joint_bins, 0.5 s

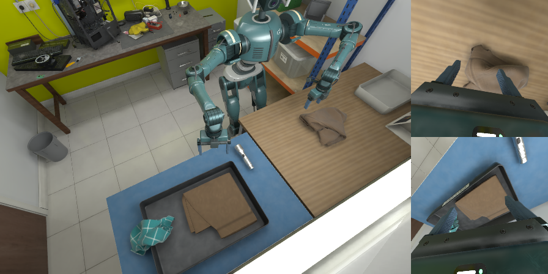R joints 101 61 -92 54 -93 91 -163, 539 -558 258, 15 -7 -99, 41 91 0, 110. L joints 101 34 -111 99 97 -74 62, 467 138 140, 1 -1 -100, 0 100 -1, 83. Torso joints 406. Base. Camera 910 -745 1021, -50 21 -84, 44 90 -4

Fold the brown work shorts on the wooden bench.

128 128 128 128 128 128 128 255 122 122 125 124 124 134 131 192 128 128 128 128
